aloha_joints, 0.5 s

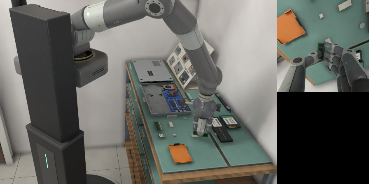R joints 90 58 31 102 -57 34 -54, 309 -496 78, 9 -3 -100, 96 27 8, 6, tips 0 -17 176, 30 13 178, 0 13 179, -30 13 178. Torso joints 924. Base. Camera -670 -773 837, 72 46 -51, 56 -83 5
[1.562, 1.020, 0.536, 1.774, -0.994, 0.593, -0.939, 0.04, 0.000, -0.017, 0.176, 0.030, 0.013, 0.178, 0.000, 0.013, 0.179, -0.030, 0.013, 0.178, 0.924, 0.000, 0.000, 0.000]

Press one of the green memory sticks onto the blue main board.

[1.240, 0.843, 0.255, 1.999, -1.088, 0.166, -0.159, 0.00, 0.000, 0.005, 0.166, 0.030, 0.002, 0.174, 0.000, 0.000, 0.173, -0.030, 0.002, 0.173, 0.924, 0.000, 0.000, 0.000]
